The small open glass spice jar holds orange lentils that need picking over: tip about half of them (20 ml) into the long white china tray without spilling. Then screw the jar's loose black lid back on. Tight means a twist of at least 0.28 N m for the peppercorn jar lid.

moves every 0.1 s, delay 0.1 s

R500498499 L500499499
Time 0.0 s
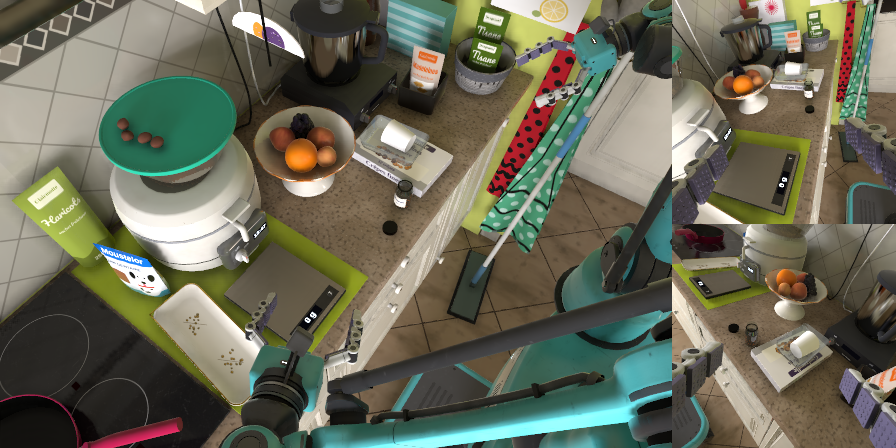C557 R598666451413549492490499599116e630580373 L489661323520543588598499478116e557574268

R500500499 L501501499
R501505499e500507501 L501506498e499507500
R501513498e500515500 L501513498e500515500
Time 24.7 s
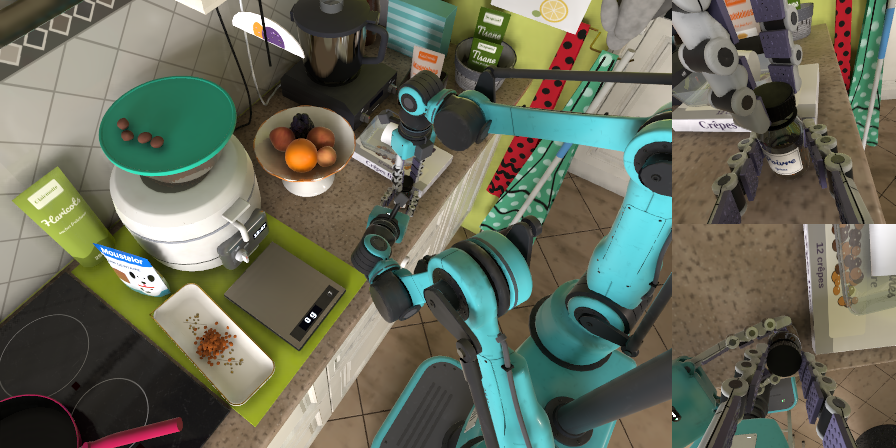C557 R538712423500600500586500550034e607610354 L537728423536537585592500461040e542629318

R500502499500543500500
R500501499500557500500
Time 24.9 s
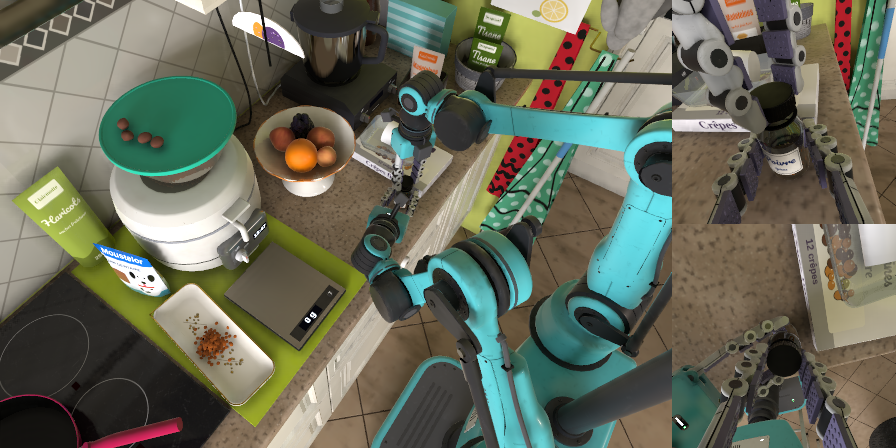C557 R538712423500600500594500533034e607610354 L537728423536537585592500461040e542629318

R500501499501567500500
R501501499501572500500
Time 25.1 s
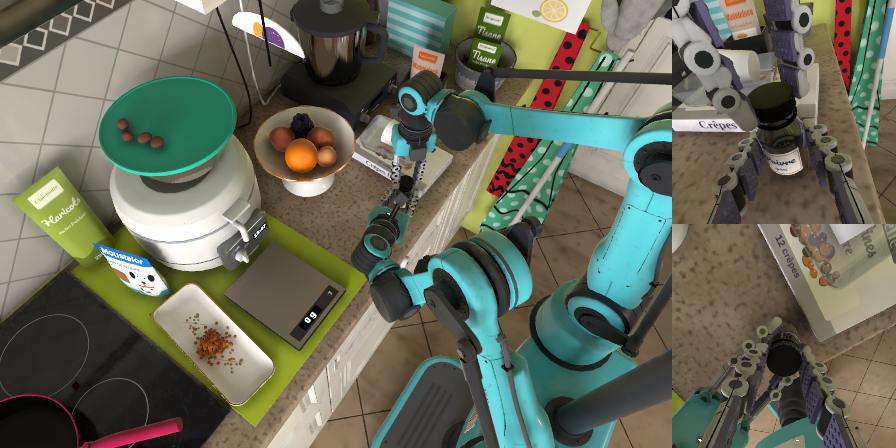C557 R537712423500600500600500498034e607610354 L537728423536538585592500461040e542629318

R501501499501574500500
R501501499500575500500
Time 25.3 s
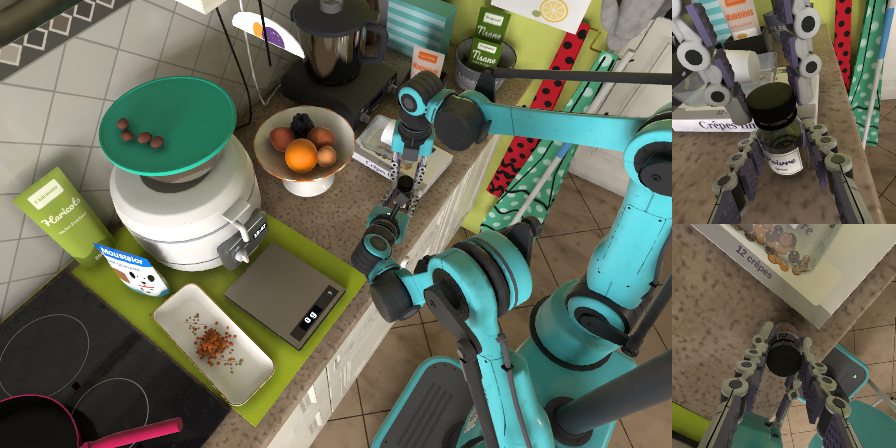C557 R537712423500600500591500459034e607610354 L537728423536537585592500461040e542629318

R501501499500575500500
R501501499500575499500
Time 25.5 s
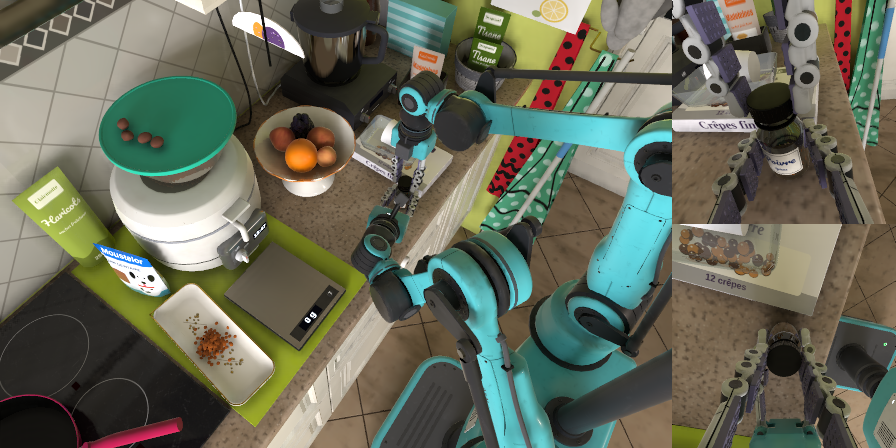C557 R537712423500600500567500426034e607610354 L537728423536537585592500461040e542629318

R501501499500574499500
R501501498500574499500
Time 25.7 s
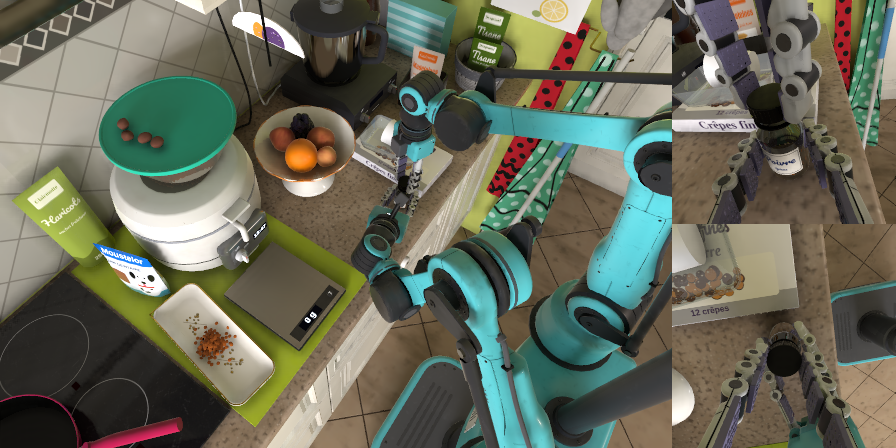C557 R537712423500600500532500405034e607610354 L537728423536537585592500461040e542629318

R501500498500575499500
R501500498500575499500
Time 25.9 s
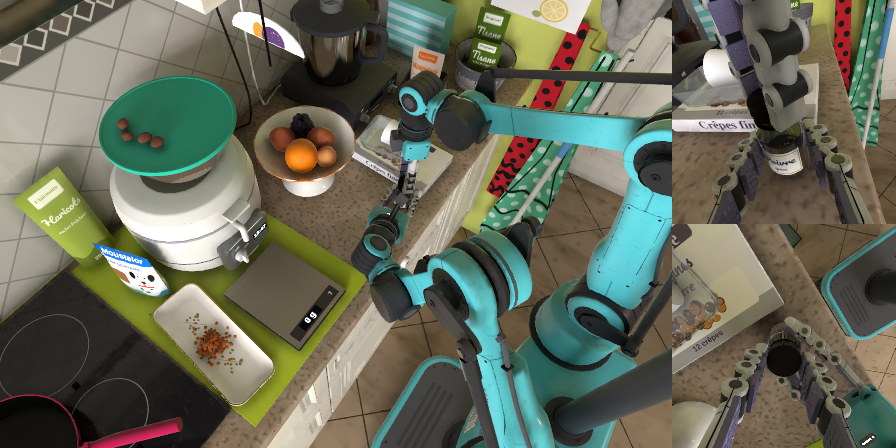C557 R537712423499600500492500400034e607610354 L537728423536537585592500461040e542629318

R501500498500575499500
R501500498500575499500
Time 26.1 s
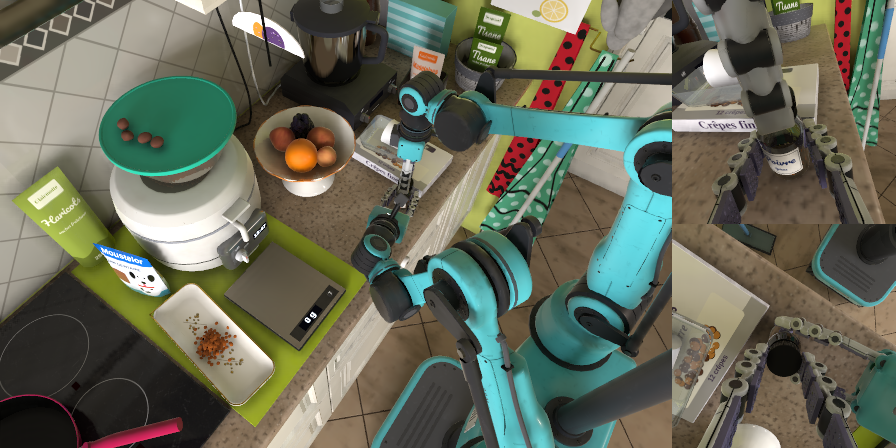C557 R537713423499600500453500412034e607610354 L537728423536537585592500461040e542629318

R501500498500575499500
R501500498500574500500
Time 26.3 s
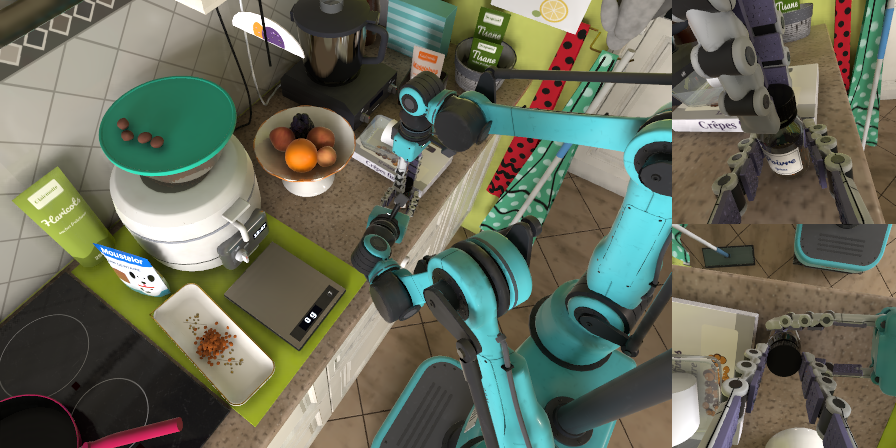C557 R537713423499600500421500438034e607610354 L537728423536537585592500461040e542629318

R501500498500574500500
R501500498500574500500
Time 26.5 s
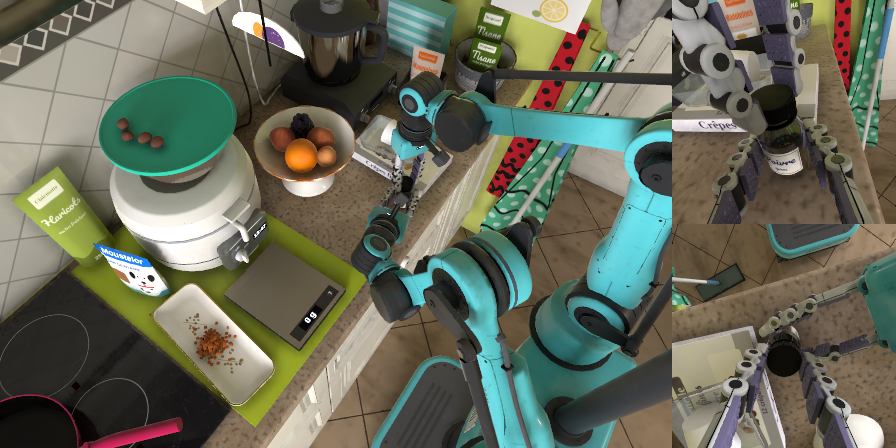C557 R538713423499600500403499475034e607610354 L537728423536537585592500461040e542629318

R500499498500575499500
R500499498500575499500
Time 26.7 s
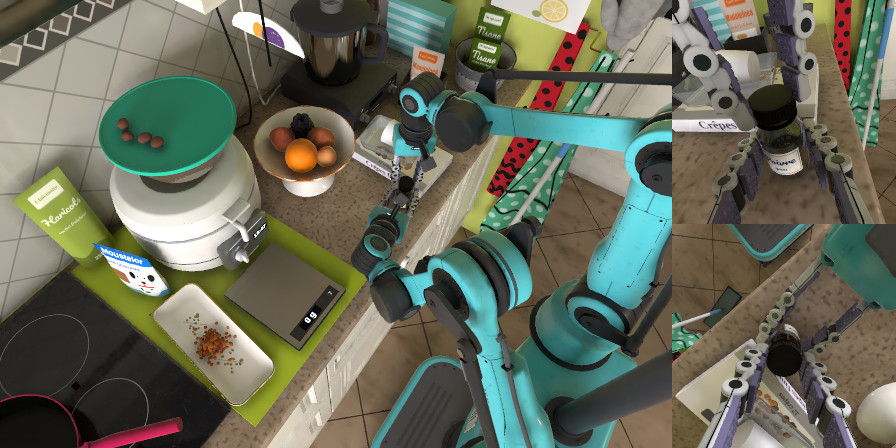C557 R538713423499600500401499515034e607610354 L537728423536537585592500461040e542629318

R500499498500575500500
R501499499500573500500
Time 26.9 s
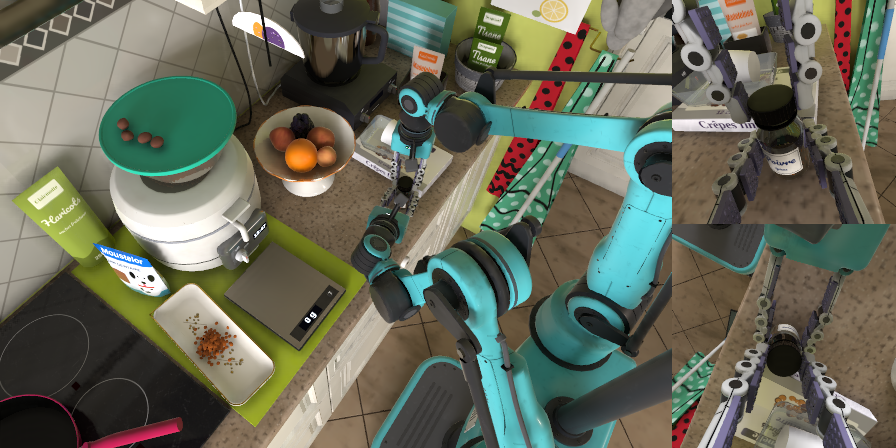C557 R537713423500600500416500554034e607610354 L537728423536537585592500461040e542629318

R501499499500570500500
R501499499500566500500
